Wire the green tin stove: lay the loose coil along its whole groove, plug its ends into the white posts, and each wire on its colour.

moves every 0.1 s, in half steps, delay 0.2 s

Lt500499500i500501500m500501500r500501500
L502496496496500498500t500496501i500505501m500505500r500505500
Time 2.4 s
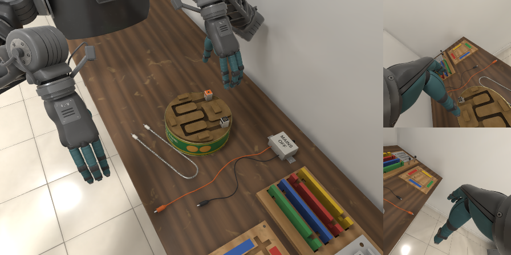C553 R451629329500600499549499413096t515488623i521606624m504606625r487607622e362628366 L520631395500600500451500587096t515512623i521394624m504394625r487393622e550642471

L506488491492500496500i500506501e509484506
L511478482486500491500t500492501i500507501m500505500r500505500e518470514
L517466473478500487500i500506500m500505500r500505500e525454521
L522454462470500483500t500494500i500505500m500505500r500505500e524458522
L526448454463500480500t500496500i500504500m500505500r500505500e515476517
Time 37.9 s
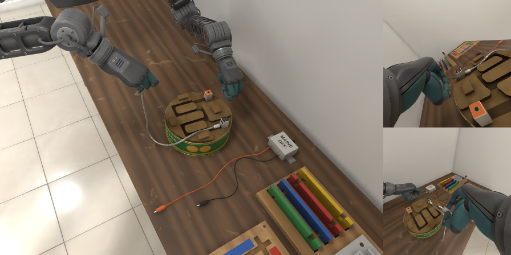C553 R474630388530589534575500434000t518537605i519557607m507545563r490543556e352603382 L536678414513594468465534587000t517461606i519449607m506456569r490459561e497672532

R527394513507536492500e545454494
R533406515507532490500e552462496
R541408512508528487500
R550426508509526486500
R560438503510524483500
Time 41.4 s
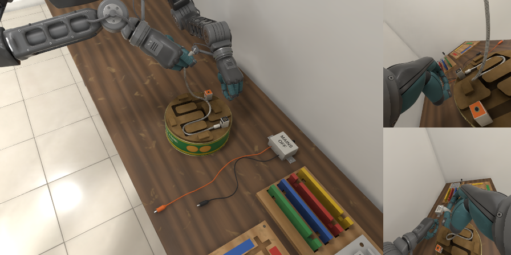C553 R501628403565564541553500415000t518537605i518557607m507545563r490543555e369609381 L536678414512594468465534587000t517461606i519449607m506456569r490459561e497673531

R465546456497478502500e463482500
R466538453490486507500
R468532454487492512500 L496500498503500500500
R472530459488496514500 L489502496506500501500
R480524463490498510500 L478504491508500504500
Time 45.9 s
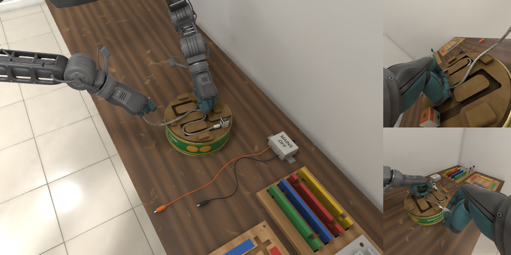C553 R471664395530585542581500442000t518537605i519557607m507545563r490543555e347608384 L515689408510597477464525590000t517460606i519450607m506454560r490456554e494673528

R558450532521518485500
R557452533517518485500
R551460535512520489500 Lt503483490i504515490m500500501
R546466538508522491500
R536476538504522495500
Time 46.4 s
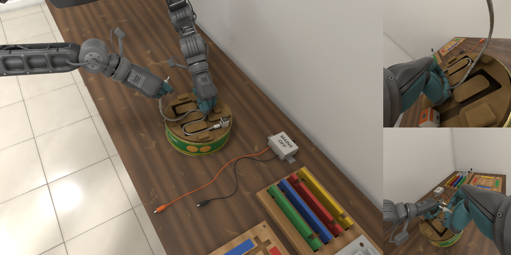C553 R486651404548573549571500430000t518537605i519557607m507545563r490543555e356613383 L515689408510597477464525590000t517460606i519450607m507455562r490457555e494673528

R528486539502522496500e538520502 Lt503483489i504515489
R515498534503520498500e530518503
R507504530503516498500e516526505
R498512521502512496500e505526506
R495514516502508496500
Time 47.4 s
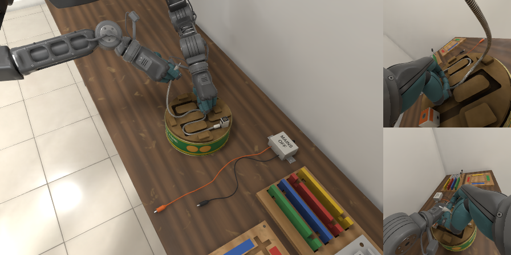C553 R492650415563567540554500416000t518537605i519557607m507545563r490543555e363622384 L515689408509597477463525590000t517460606i519450607m507455563r490457555e494673528

hold
hold
hold
Rt501513494i504484488
hold
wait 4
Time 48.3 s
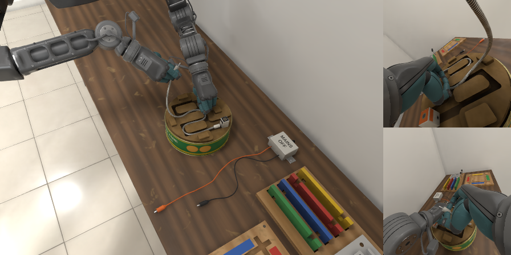C553 R492650415563567540553500415000t518537606i519557607m507545563r490543555e363623384 L515689408510597477463525590000t517460606i519450607m507455563r490457555e494673528

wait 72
L501496502
L503488500
L510474503497502500500
L519464506493502498500
L541458512486500495500
L559464519481498491500t503485491i503512491m500500499r500499499
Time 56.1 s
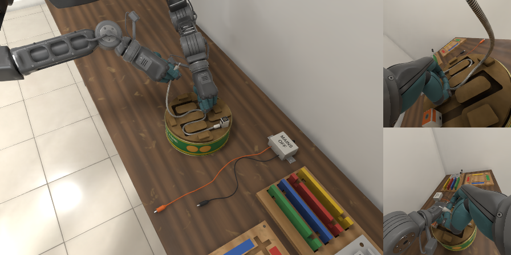C553 R492650415563567540553500415000t518537606i519557607m507545563r490543555e363623384 L516687408509597477464525590000t517460606i519450607m507455563r490457555e495673528

L575480527477494489500t502490494i502508494m500499497r500499498
R503502500498502501500 L578500532474490489500t501495497i501503497
R503504500498504504500 L578518532473486487500t500499498i500500499m500499499
R506508501496506505500 L573534531476484488500t500500499m500501503r500501502
R512514499494510509500 L561548525481486491500i501500500m500502505r500501504
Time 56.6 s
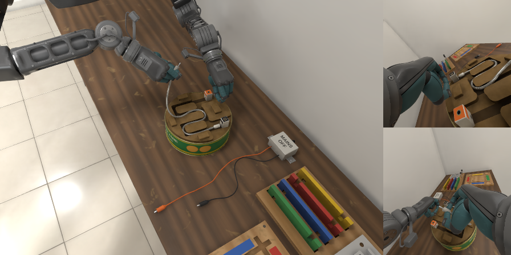C553 R492650415563567540553500415000t518537606i519557607m507545563r490543555e363623384 L531680413517591462463542583000t517459606i519450607m507454560r490456554e498672537

R517522500492512513500 L544554520487490492500m500502506r500502505
R524530499490516517500 L529558513r500501504
R530538500491518519500 L518558507i500501499m500500503
R537546503491520519500 L510546503
R541554502492522516500e578516522 L505530504r500500501
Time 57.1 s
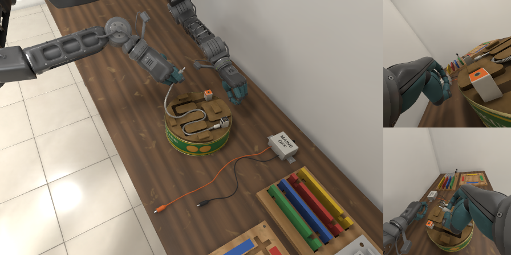C553 R496656414559576529544500410000t518537606i519557607m507545563r490543555e376625386 L546692418528583451460556572000t517461606i520448607m507456566r490458559e492674544

R546560501493522515500e577518527 L501514502
R550562500496524511500e578522535 L501506502t501498499
R553560498499526508500e577528540
R555558497499528506500e573528545 Li500502499
R554552495498526504500e569522546
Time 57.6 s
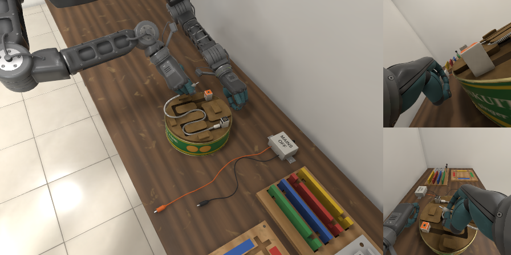C553 R506669414553583515527500404000t518537606i519557607m507545563r490543555e391629391 L547698419528583451459556572000t517460606i520448607m507456568r490458560e491674544

R551544495497524502500
R548534497498518501500
R544526502
R536514511500498503500
R527504517501488504500
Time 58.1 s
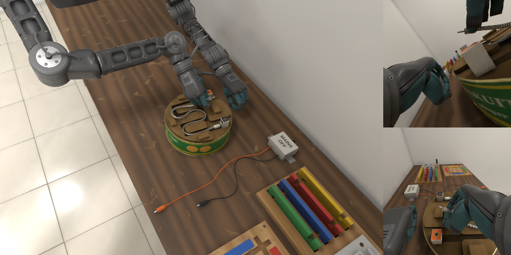C553 R520682412552585503506500400000t518537606i519557607m507545563r490543555e410635404 L547698419528583451459556572000t517460606i520449607m507456568r490458560e491674544

R517496530499480506500
R508492538498472507500
R500490544497470510500e503482490
R495488541497470510500
R494490532499476508500
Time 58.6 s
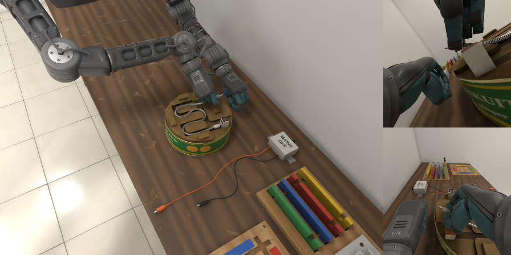C553 R526683418548587509518500402000t518537606i519557607m507545563r490543555e413634406 L547698419528583451459556572000t517460606i520449607m507456568r490458560e491674544

R492494523499482506500 Li500501500
R495498514500490503500
R496500508
Li500502499
hold
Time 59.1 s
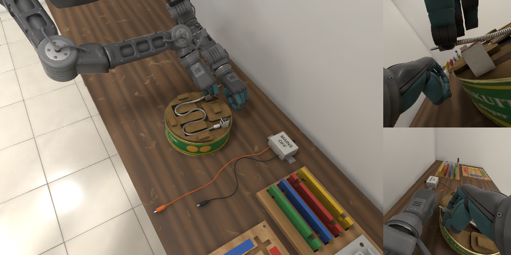C553 R524681426540590515536500407000t518537606i519557607m507545563r490543555e413631404 L547698419528583451459556572000t517460606i520448607m507456568r490458560e492674544

R499500498
hold
hold
hold
R499500498500502503500
R495498496498504507500
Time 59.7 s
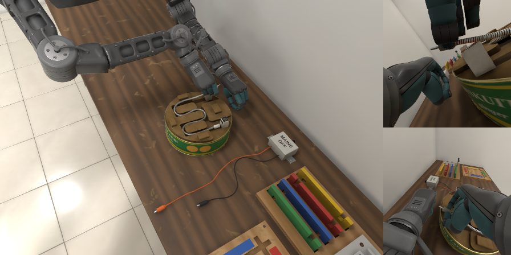C553 R524681426540590516536500407000t518537606i519557607m507545563r490543555e413631403 L547698419528583451459556572000t517460606i520449607m507456568r490458560e492674544

R490496493496508511500
R486496491495510514500
R482498489494508519500
R477500489491504524500 L499500498
R476502491489498526500 L496500498
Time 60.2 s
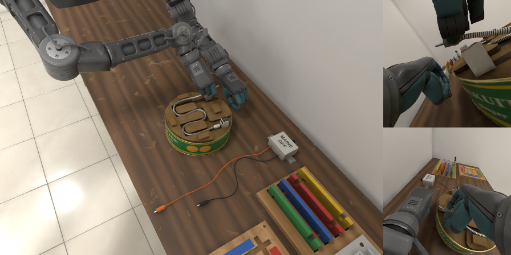C553 R521681425534593512532500405000t518537606i519557607m507545563r490543555e414630404 L547698419528583451459556572000t517460606i520449607m507456568r490458560e492674544

R474504495489494526500e513480501 L493500498500502500500
R474506495488492524500e509480498 L489500498
R474508495485494521500e507486500 L486500498500504500500
R475512493483496515500e504496502 L483500497500504500500
R477516492482498509500e504498502 L482500496500506500500
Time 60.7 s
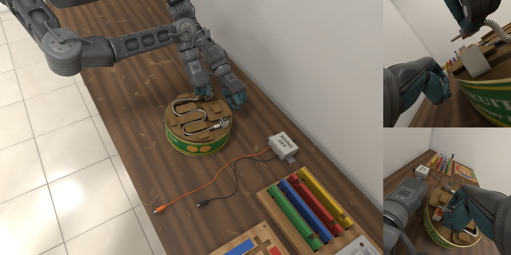C553 R514681422514599503533499406000t518537606i519557607m507545563r490543555e417626404 L546698418528583451460556572000t517460606i520449607m507456568r490458560e491674544

R482520493481500504500 L482498496
R486522495484500502500 L484500495500504500500i500501499
R492522499487500499500 L484500495498504501500
R494520499490500497500 L488500497500504500500
R500514500 L492498499500504500500
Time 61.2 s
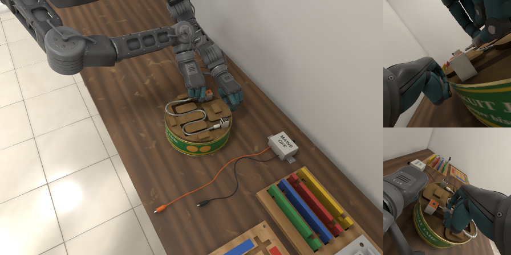C553 R509686420506599489535487407000t518537606i519557607m507545563r490543555e418626405 L541698417526583450463556574000t517460606i519449607m507456568r490458560e491674545

R500508500497500500500 L494500499
L496500498t501496498i501504498m500500501
Lt501492496i501508496m500500499
Lt501492496m500500498r500500498
Lt501490495i501510494m500500497
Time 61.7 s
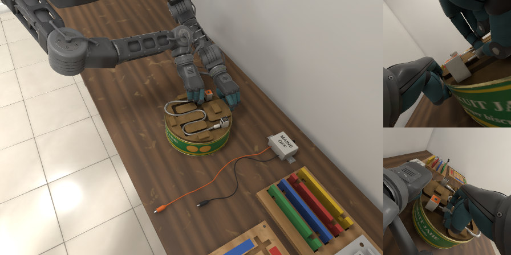C553 R508689420507598484535482408000t518537606i519557607m507545563r490543555e419627406 L540698417524583449465556575000t518460605i519448607m507456568r490458560e492674546

Lt502489494i500511493m500500497r500499497
Lt502487493i500512492
Lt503486492i502514491m500499498r500499498
Lt504485490i503515489
R499502498499498498500 L493502498
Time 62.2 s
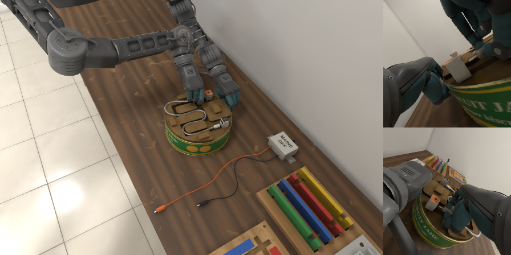C553 R508689420507598484535482408000t518537606i519557607m507545563r490543555e419627406 L540698417524583449464556575000t516458605i520449607m507456564r490457557e492674546

R498508501499496496500 Lt503487491i503513490m500499498r500499499
R498512501501494494500 L492502499500498500500t503492495i502509494m500499497r500499498
R498514501502496496500 L489502498500496500500t502497497i501504497
R498510501 L488504497500496500500t502501499i501500499
R498506501502498499500 L486504498t502498498i501503497m500501503r500501502
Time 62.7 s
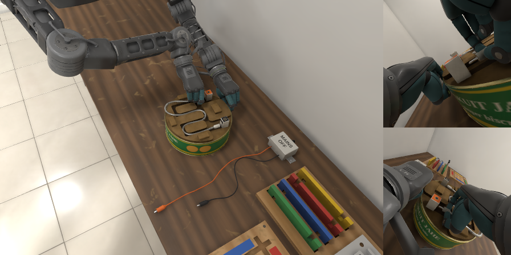C553 R509690420510598484537481409000t518537606i519557607m507545563r490543555e417628405 L539698417525583449464556574000t516458605i519449608m507454561r490456555e490675545

L486504498500498500500t502491495i502509494m500502505r500502503
Lt503484491i503515489m500501504r500501503
Lm500500501r500500501
Lm500499499r500499499
hold
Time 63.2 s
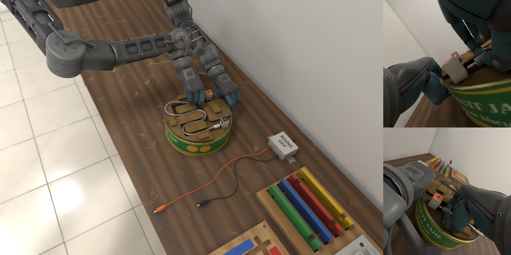C553 R509691421512598485538482409000t517537606i519557607m507545563r490543555e417628405 L539698417526582450462557573000t517458605i519448607m507456565r490458557e488675545

R497502500 Li503516489m500500499
R500502500498502501500
R505500504
R510500507500502503500 Lt503485490i503516489
R513500508500502503500e511512519
R510500507e509516518
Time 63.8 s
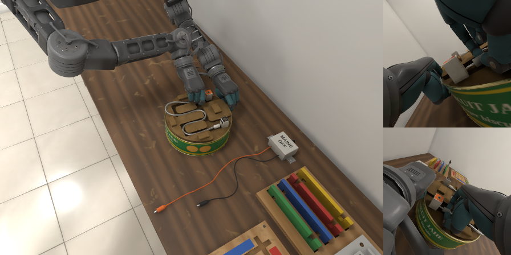C553 R510691421511598484537481409000t517537606i519557607m507545563r490543555e418628406 L539698417526582450462557573000t517458605i519449608m507455563r490457556e488675545

R508500507e503518515
R506502508e502516513
Re501518512
hold
Re499516508
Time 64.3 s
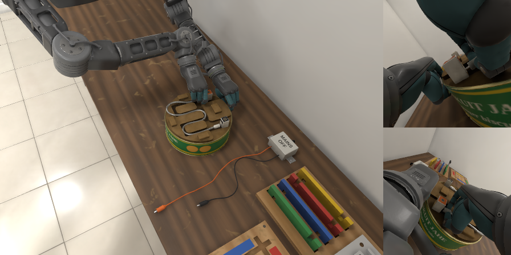C553 R512691422510598483536481409000t516537606i519557607m507545563r490543555e419632410 L539698417526582450462557573000t517458605i519449608m507455563r490457556e488675545

Re497520510
Rt504513495
hold
hold
R501500504500500503500t502507497i502491494
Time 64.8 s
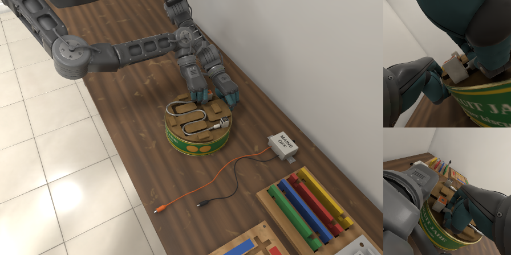C553 R512691422510598483536481409000t516537606i519557607m507545563r490543555e418635411 L539698417526582450462557573000t517458605i519449608m507455563r490457556e488675545

R500498503499500506500t500500499i500499500
R496496501499500506500t500498500i500502500
R492496499498500504500t500496501i500504500
R486498495t500496499i500504499
R482500493i499504500m500500501r500500501
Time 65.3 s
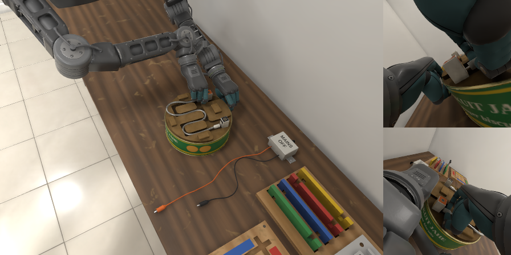C553 R512690422507598483536482409003t516534606i518559608m507545563r490543555e418635411 L539698417526582450462557573000t517458605i519449608m507455563r490457556e488675545

Rt500498500m500499505r500498505
Rt501499501m500498507r500497506
R496502498m500499507r500498507
Rm500500506r500499505
Rr500500504
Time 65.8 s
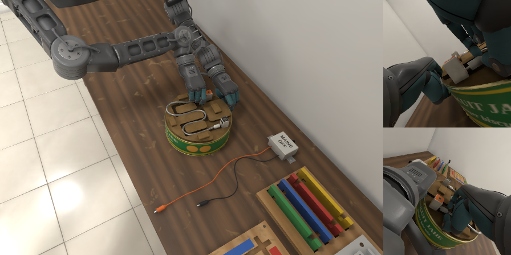C553 R510690421507598482536481409008t517531606i518563607m507543569r490540561e417635410 L539698417526582450462557573000t517458605i519449608m507455563r490457556e488675545

hold
R493502498
R492502496
hold
hold
hold
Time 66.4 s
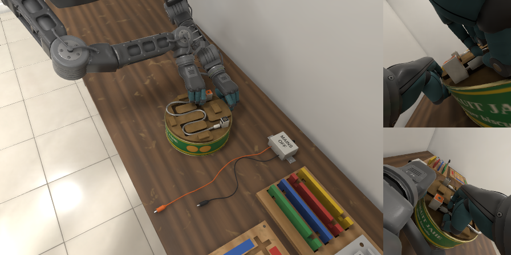C553 R509690421507598482536481409008t517530607i518563607m507543574r490540566e416635409 L539698417526582450462557573000t517458605i519449608m507455563r490457556e488675545

Rt500505500i500496501
hold
Ri500495500
Ri501494500
Rt500501500i501494500
Rt501501500i501495500
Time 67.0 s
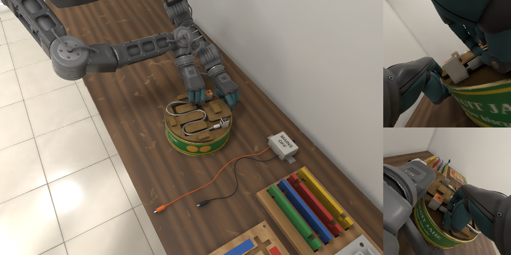C553 R509690421507598482536481409000t517535607i518558608m507543574r490540566e416635409 L539698417526582450462557573000t517458605i519449608m507455563r490457556e488675545

Rt500499499i500498499
Rt501506496i501492495m500500498r500500498
Rt501510494i502489493m500500497r500500497
Rm500500497
Ri502491495m500500497r500500497
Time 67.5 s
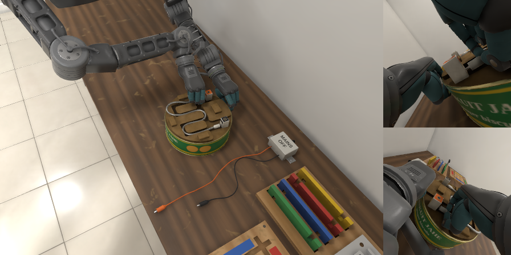C553 R509690421507598482536481409000t517536606i519553607m507543572r490540564e416635409 L539698417526582450462557573000t517458605i519449608m507455563r490457556e488675545

Rt501511494i501489493m500500497r500500497
Rt502513493i502488492m500500497
Rt502514492i503487491m500500497r500501497
R500500503t502516491i502485490m500500497
R502500503t503518489i504483488m500500497r500501497
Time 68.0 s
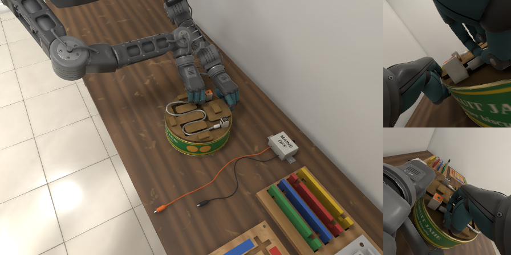C553 R509690421507598482536481409000t517537606i519553607m507543567r490540560e416635409 L539698417526582450462557573000t517458605i519449608m507455563r490457556e488675545

R505500504t503520488i504481487m500500497r500501498
R510500507t503520487i504481486m500501498
R513498511t503521486r500501499
R516498511i505480485m500501499r500501499
R517498513
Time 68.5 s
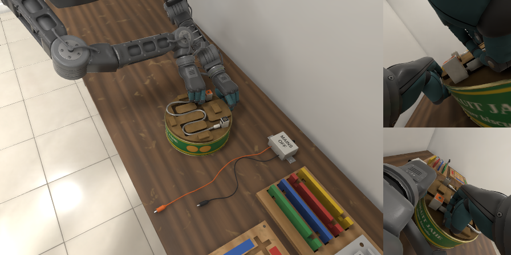C553 R510691421506598482536481408000t517538606i519552608m507544563r490542557e417635410 L539698417526582450462557573000t517458605i519449608m507455563r490457556e488675545

R519498513
R518498514t504521486
Ri505480484
hold
Ri505479484
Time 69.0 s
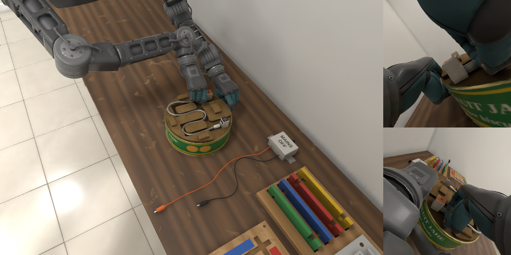C553 R511691421506598482535481408000t517538607i519553608m507545563r490543556e419635412 L539698417526582450462557573000t517458605i519449608m507455563r490457556e488675545

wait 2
R510498510t504520486i505480485 L490502497
R505498506t503513492i503489491m500499504r500499503 L496500498
R500498503t501501498i500502497m499499506r500499506 L500500500
R496498501t500495500i499508499m499499510r500498509 L501498502
R496498498t501494501i499508500r500498507
Rt500495501i499506501 L500500500
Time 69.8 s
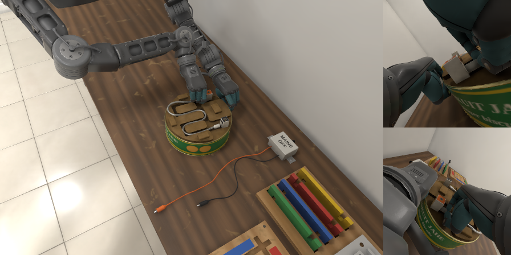C553 R511690422507598482536481409000t517537606i519556607m506543569r490541562e418636411 L540698417526583450462557573000t517458606i519449608m507455563r490457556e489675545

R498500497t500498500i500502500m500500502
hold
Ri500499500
hold
Lt503487491i503514490m500499498r500499499
Rt500501500 Lt502492495i502509494m500499497r500499498
R501500502 Lt501497497i501504497
R504500502 Lt501501499i501501499
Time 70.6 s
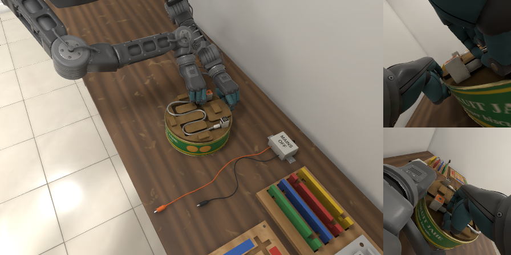C553 R510690421507598482536481409005t517532606i518561608m506543574r490540566e417635410 L540698417526583450463557573000t517458606i519449608m507455562r490456556e489675545

Li501500499m500501503r500501502
Lt501501500m500501505r500502503
Lm500501506r500502504
Lm500501504r500501503
R497498500504500502500 Lt500499500r500501503
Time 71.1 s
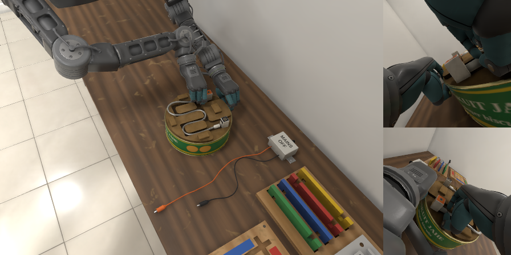C553 R511690421507598482536481409004t517533606i518561608m506543574r490540566e418635411 L540698417526583450462556573000t517460605i520448607m507455565r490458557e489675545

R494498499512500506500 Lm500500501
R492498499522502509500 Lm500500501
R487498499531502512500
R486496501534500512500e487498485 Li500502500
R486498505526500511500 Li500502499
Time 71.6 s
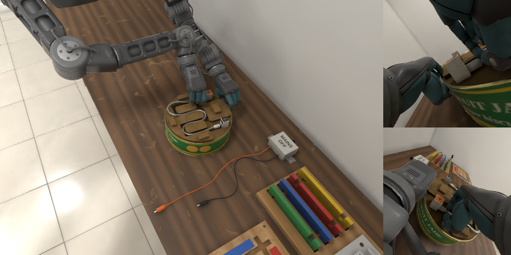C553 R509690422501600496536496407004t517533606i518561608m506543574r490540566e416636410 L540698418526583450462556573000t517460605i520448607m507456567r490459560e489675545

R491498512514500505500 Lt501498500
R492500516
R493500518
R495502516501500502500
R497502520
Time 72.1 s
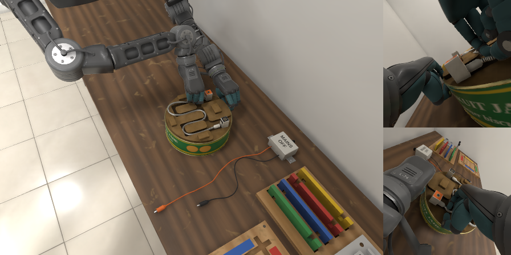C553 R507689425497600508536509407005t517533606i518562609m506543574r490540566e414636408 L540698417526582450462557573000t517460606i520449607m507456568r490459560e489675545

R497502520i500497499 Lt500499499
R497502522i501496498
R496502518
R496500518
R497498512
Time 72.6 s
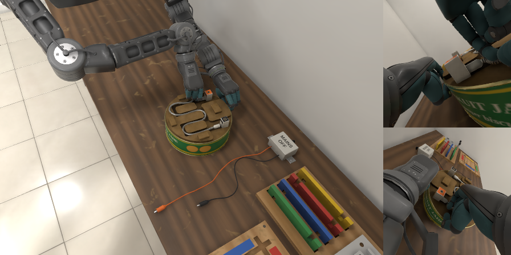C553 R506689429496600509536510407004t517533606i518561608m506543574r490540566e415637410 L540698417526582450462557573000t517460605i520449607m507456568r490459560e489675545

R496492505
R495484496i499501501
R494472489
R491464484
R490464483
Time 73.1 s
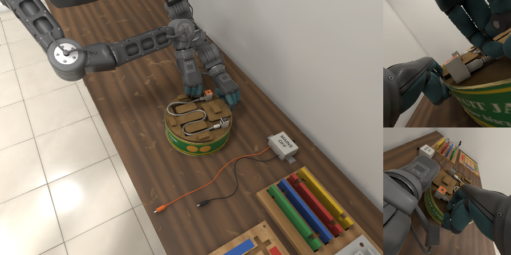C553 R505687430496600509536510407003t517533606i518560608m506543574r490540566e415637410 L540698417526583450462556573000t517460605i520448607m507456568r490459560e489675545

R491472484e494482482
R496484491e497488490
hold
R499498498
hold
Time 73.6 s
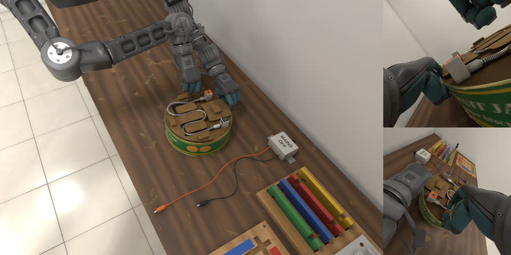C553 R503680427496600509536510407004t517533606i518561608m506543574r490540566e414634406 L540698417526583450462556573000t517460605i520449607m507456568r490459560e489675545

hold
R504504492
R509510486
R517518475500498500500
R519524471
R514528475
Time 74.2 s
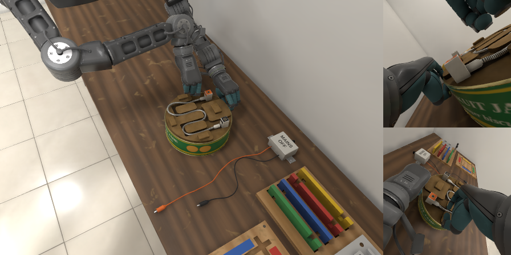C553 R504682425496600509536510407004t517533606i518561608m506543574r490540566e414634406 L540698417526583450462556573000t517460605i520448607m507456568r490459560e489675545

R508528487
R504528495
R500524500
R498518504
R496510508
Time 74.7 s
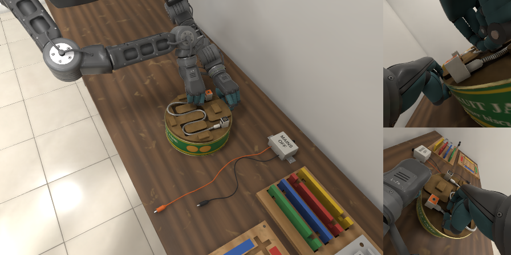C553 R507688421496600509536510407004t517533606i518561608m506543574r490540566e414635407 L540698417526583450462556573000t517460605i520448607m507456568r490459560e489675545

R494504512
R493502515 Lt501498500
R495502516
R496500518
R496500518e504498502
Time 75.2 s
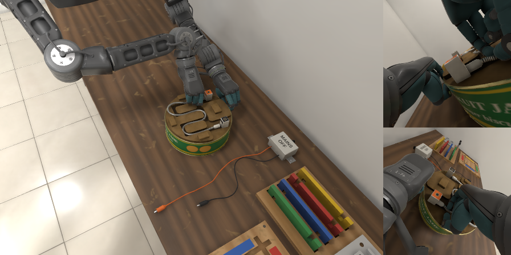C553 R506690424496600509536510407004t517533606i518561608m506543574r490540566e414637408 L540698417526583450462556573000t517460606i520448607m507456568r490459560e489675545

R496502518i500498499e506496501
R494502519
R494502522
R494502522i501495498 Lt500499499
R494504522i501492497
